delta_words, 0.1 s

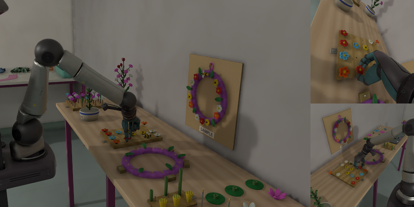R -112 517 1271, 0 100 0, 6 0 100, 25, tips 15 27 124, 24 68 125, 6 65 125, -10 40 62, -21 40 56. Base. Camera 557, 1 26 96, 100 -3 0

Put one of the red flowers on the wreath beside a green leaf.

R right 4 up 24 near 2 cw 1 close 15t501513497i499495499m500494498r500500497l500500499 B500500500
